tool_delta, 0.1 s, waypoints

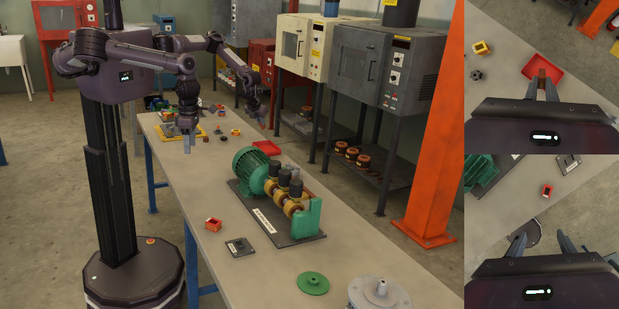R -142 537 1237, 0 100 0, -14 0 -99, 62. L 157 667 1864, 33 82 46, 80 1 -60, 15. Base. Camera 850, 0 42 91, 100 -1 0

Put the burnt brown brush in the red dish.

R500500501500500500500 L505501527499506500493 B500500500
